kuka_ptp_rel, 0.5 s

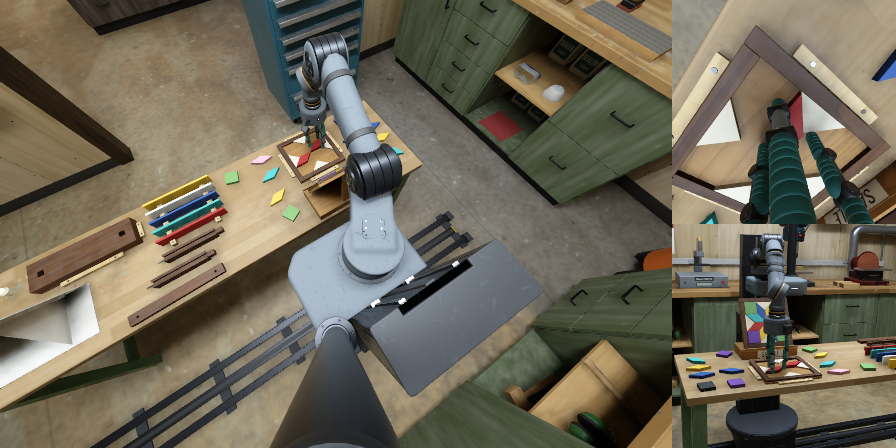R joints 33 -23 67 73 -11 46 -15, 639 -159 32, 0 1 -100, -12 -99 -1, 54. Torso joints 811. Base. Camera -12 139 839, 31 -19 -93, -52 -85 0

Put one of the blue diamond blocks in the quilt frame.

PTP_REL {A1 1.11, A2 0.83, A3 -3.43, A4 2.13, A5 -0.75, A6 1.54, A7 2.05}
GRIP(59.8)
